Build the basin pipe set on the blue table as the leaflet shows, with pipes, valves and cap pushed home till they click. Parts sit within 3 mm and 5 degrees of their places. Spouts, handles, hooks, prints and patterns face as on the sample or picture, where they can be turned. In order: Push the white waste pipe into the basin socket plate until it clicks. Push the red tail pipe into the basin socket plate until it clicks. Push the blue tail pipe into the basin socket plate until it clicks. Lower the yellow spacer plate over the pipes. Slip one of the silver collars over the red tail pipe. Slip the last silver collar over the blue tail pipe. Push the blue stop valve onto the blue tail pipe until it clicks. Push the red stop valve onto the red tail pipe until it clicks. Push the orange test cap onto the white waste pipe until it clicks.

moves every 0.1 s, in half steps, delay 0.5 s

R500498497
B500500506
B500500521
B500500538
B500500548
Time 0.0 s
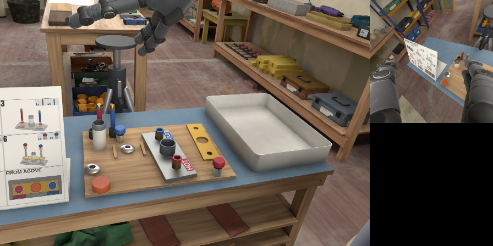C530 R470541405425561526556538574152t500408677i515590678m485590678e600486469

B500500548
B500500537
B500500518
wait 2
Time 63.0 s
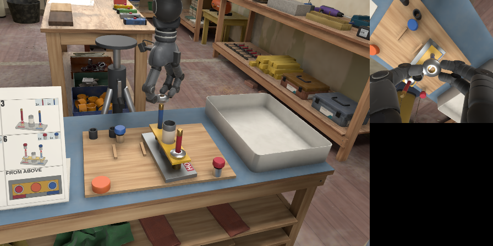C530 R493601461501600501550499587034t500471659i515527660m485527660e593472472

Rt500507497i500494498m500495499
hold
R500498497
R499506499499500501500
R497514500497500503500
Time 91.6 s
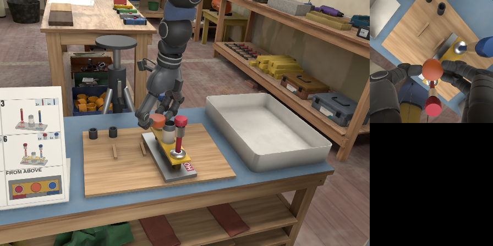C530 R495606438487599510553499585038t500470657i515530659m485531660e595471473

hold
hold
R499506499
R499516499500500497500
R499518499
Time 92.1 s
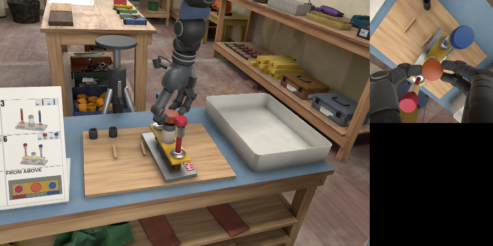C530 R500607444488599510554498584038t500470657i515530659m485531660e599472475

R497516497t500515495m500485494
R500514497
R501512496
R500506497
hold
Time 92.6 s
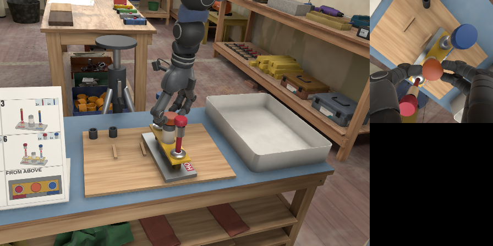C530 R500610444489599509554498584038t500470657i515530659m485531660e598473475

hold
hold
R500508497
R500520497
R500526497
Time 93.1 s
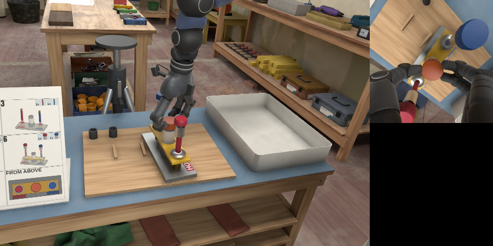C530 R500613444489599509554498584038t500470658i515530659m485531660e597476475

R501530499
R501530499t500515494m500486495
hold
hold
hold
R503514497
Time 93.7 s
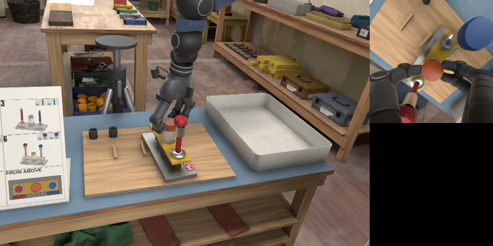C530 R500615444489599510554498584038t500470657i515530658m485531659e596477475

R503504497
R503498497
R503492497
R501492496e503492500
R501494496
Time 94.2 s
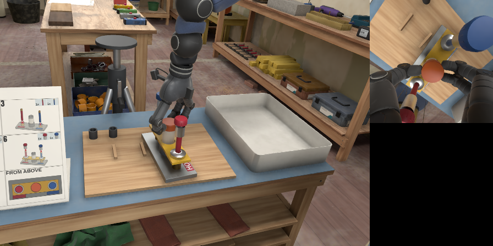C530 R500615444489599510554498584038t500470656i515530658m485531659e596478475

hold
Rt500512496i500490497m500489496
hold
Rt500514494i500489496m500487495
Rt500515494i500488496m500486495
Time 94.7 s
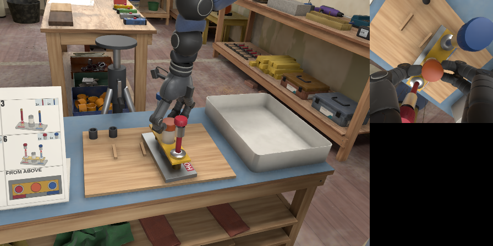C530 R500614444489599510554498584038t500470657i515529659m485531660e596476475

hold
hold
R501494499i500488495
R501492499
hold
Rt500514494i500489496m500487495
Rt500515493i500488495m500486494
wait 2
